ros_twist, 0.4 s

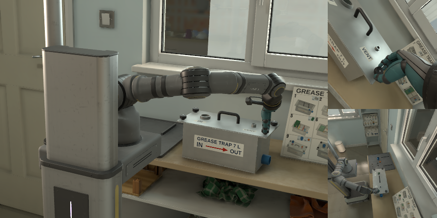R 415 -402 173, 0 0 -100, 98 19 0, 22, tips 13 22 104, 18 56 105, 4 57 104. Base. Camera -1167 -706 692, 88 39 -28, 42 -91 3

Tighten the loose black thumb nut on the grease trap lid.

twist: {linear: {x: -0.002, y: 0.004, z: -0.002}, angular: {x: -0.01, y: 0.02, z: -1.69}}
gripper: {position: 0.004}
thumb: {thumb_x: 0.005, thumb_y: 0.029, thumb_z: -0.017}
index: {index_x: -0.002, index_y: -0.024, index_z: -0.012}
middle: {middle_x: 0.002, middle_y: -0.010, middle_z: -0.002}
cmd_vel: {linear: {x: 0.000, y: 0.000}, angular: {z: 0.000}}
